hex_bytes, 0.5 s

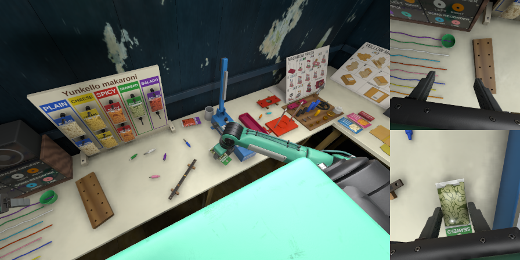R 132 696 416, -10 98 15, 74 -2 67, 49. L -541 515 116, -15 94 31, 90 0 43, 73. Base. Camera 748, 1 77 63, 100 -1 0

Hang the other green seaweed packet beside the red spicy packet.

A026C36DC74B97842493580080080080080080056E800800800
